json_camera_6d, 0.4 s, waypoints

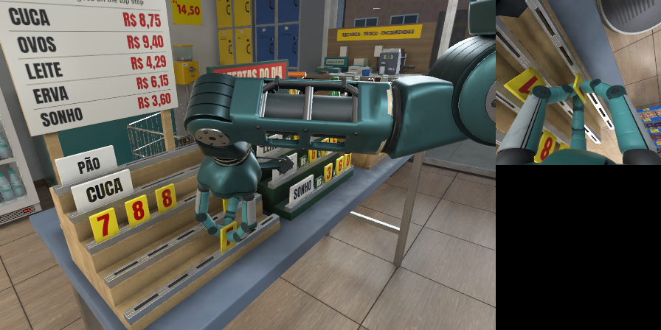R -36 111 497, -8 88 47, -22 45 -87, 0, tips 0 -7 148, 11 6 150, -5 3 148. Camera 354, -3 -92 -38
{"arm": {"position": [-0.036, 0.111, 0.497], "rotation": [0.971, 0.176, -0.160, -0.224, 0.446, -0.866], "gripper": 0.000, "thumb": [0.000, -0.007, 0.148], "index": [0.011, 0.006, 0.150], "middle": [-0.005, 0.003, 0.148]}}

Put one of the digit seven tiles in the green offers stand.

{"arm": {"position": [-0.037, 0.051, 0.483], "rotation": [0.971, 0.179, -0.159, -0.224, 0.447, -0.866], "gripper": 0.031, "thumb": [0.000, 0.016, 0.132], "index": [-0.024, -0.014, 0.119], "middle": [0.024, -0.014, 0.120]}}
